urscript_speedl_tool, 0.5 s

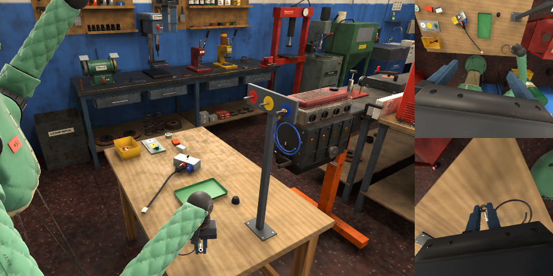R -23 802 703, 0 100 0, -100 0 -7, 16. L -135 77 1040, 0 100 0, 35 0 -94, 110. Camera 865, 0 44 90, 100 0 0

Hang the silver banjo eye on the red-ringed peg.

speedl(in_tool([-0.024, -0.017, -0.223, 0.52, -0.16, -0.48]), a=5) # right
rq_move(255) # right
speedl(in_tool([0.000, 0.000, 0.000, 0.00, 0.00, 0.00]), a=5) # left
rq_move(0) # left
